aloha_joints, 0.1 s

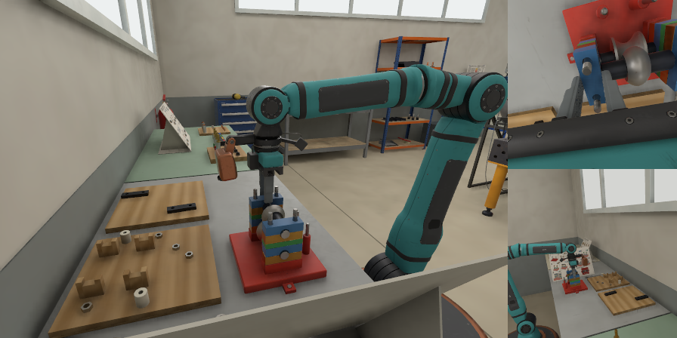R joints 3 -16 112 0 85 -4, 488 -26 994, 0 0 -100, 0 100 0, 28. Base. Camera 667 551 1282, -23 -91 -34, -97 25 -1
[0.060, -0.286, 1.947, -0.003, 1.476, -0.061, 0.25, 0.000, 0.000, 0.000]

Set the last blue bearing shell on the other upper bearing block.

[0.060, -0.285, 1.948, -0.003, 1.476, -0.061, 0.34, 0.000, 0.000, 0.000]
